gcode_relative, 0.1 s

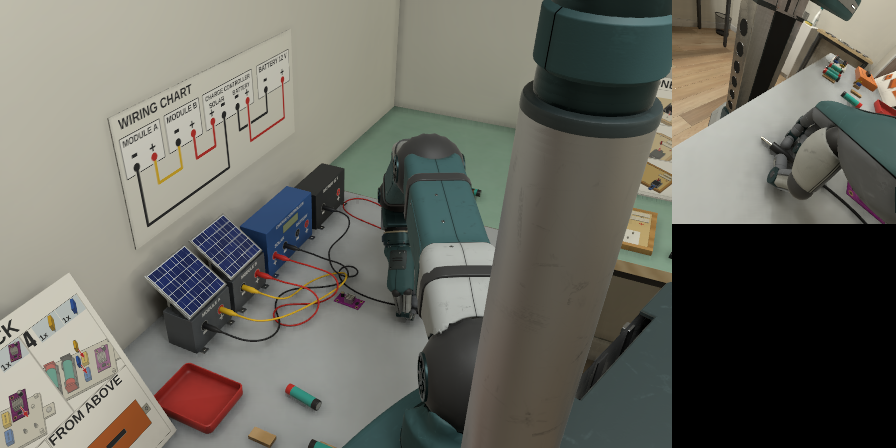R 407 -353 -3, -24 -13 -96, -47 88 0, 2, tips 18 33 107, 18 57 108, 6 43 74. Base. Camera -156 405 811, 60 -58 -54, -70 -72 0

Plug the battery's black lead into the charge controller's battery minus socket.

G91 G1 X0.0 Y0.0 Z0.0 A0.0 B0.0 C0.0 S0.0
M100 (thumb) 0.1 -1.3 -0.4
